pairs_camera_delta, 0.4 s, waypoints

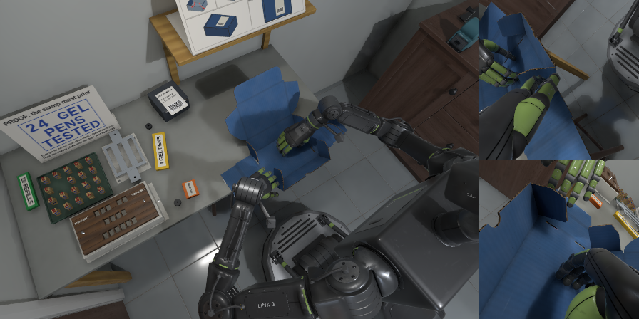R 205 -41 1027, -6 39 92, -88 41 -24, 56, tips 15 13 124, 21 85 125, 4 83 125, -13 85 122, -28 87 109. L 42 123 897, -36 37 86, -76 41 -50, 30, tips 55 -104 74, 27 -144 95, 4 -154 102, -18 -145 97, -40 -123 85. Base. Camera 1668, 6 -40 -91

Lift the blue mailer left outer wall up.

R: position x=+2 y=+5 z=+12 rotation rx=+0.1 ry=+0.9 rz=-0.3 grip=+3 thumb thumb_x=+0 thumb_y=-2 thumb_z=+1 index index_x=+0 index_y=+1 index_z=+0 middle middle_x=+0 middle_y=+1 middle_z=+0 ring ring_x=+0 ring_y=+0 ring_z=+0 | L: position x=-13 y=+68 z=+2 rotation rx=+5.8 ry=+8.2 rz=-8.9 grip=+1 thumb thumb_x=+0 thumb_y=+0 thumb_z=+1 index index_x=+0 index_y=+1 index_z=+1 middle middle_x=+0 middle_y=+0 middle_z=+0 ring ring_x=+0 ring_y=+0 ring_z=+1 little little_x=+0 little_y=+1 little_z=+1 | base forward=+0 left=+0 turn_left=+0.0
